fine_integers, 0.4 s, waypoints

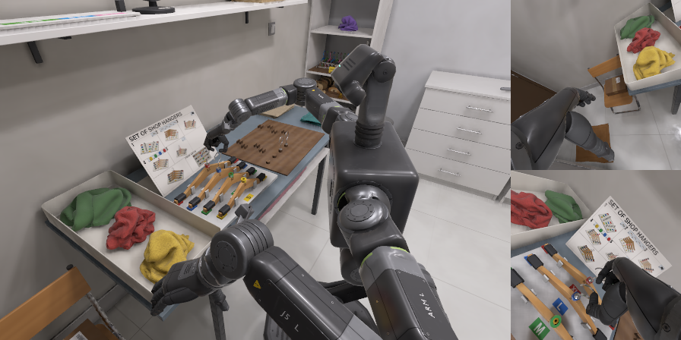R 528 -319 197, 0 -1 -100, 99 -11 0, 10, tips 18 30 106, 18 64 108, 7 44 74, -10 40 66, -21 39 60. L 355 381 294, 0 0 -100, -100 0 0, 96, tips 15 12 123, 21 -106 124, 4 -106 125, -13 -107 122, -28 -104 102. Base. Camera 186 653 806, 15 -81 -57, -98 -18 0
52763,-31891,19698,23329,20935,-108,950,1773,2970,10641,1764,6442,10784,658,4399,7368,-1004,4029,6589,-2111,3911,5977,35487,38148,29401,22190,-22182,8,9600,1509,1201,12308,2107,-10566,12423,400,-10620,12530,-1251,-10691,12154,-2811,-10438,10221,0,0,0

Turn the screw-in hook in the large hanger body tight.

52999,-31806,19562,15236,27399,47,952,1760,2965,10641,1702,6436,10745,656,4400,7378,-1015,4035,6502,-2078,3914,5993,35490,38161,29400,22184,-22174,0,9600,1509,1201,12308,2107,-10566,12423,400,-10620,12530,-1251,-10691,12154,-2811,-10438,10221,-2,-19,-3
